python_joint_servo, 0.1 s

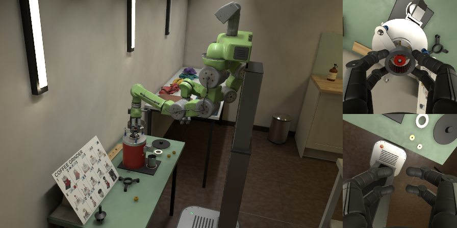R joints -35 -63 74 99 124 143 -136, 259 -71 1019, 0 0 -100, 42 -91 0, 20, tips 19 -18 131, 18 18 130, -18 18 130, -18 -18 130. L joints -17 3 54 46 133 126 91, 545 62 985, 4 2 -100, -48 88 0, 41, tips 19 29 146, 18 -28 146, -18 -28 146, -18 29 146. Torso joints 845. Base. Camera -53 1595 1811, 21 -89 -40, -96 -26 7
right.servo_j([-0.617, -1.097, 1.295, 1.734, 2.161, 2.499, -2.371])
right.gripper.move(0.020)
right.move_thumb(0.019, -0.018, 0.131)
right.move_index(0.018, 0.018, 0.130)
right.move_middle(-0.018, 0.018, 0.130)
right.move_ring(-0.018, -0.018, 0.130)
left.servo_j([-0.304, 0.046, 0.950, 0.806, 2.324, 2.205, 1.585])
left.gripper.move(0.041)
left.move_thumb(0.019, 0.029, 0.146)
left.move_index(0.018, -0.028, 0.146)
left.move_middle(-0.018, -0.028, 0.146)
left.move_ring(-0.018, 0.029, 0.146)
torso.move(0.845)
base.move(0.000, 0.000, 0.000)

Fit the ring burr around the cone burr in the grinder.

right.servo_j([-0.617, -1.098, 1.297, 1.735, 2.160, 2.501, -2.372])
left.servo_j([-0.304, 0.044, 0.934, 0.792, 2.360, 2.147, 1.621])
left.gripper.move(0.026)
left.move_thumb(0.019, 0.016, 0.143)
left.move_index(0.019, -0.009, 0.140)
left.move_middle(-0.017, -0.010, 0.141)
left.move_ring(-0.017, 0.010, 0.141)
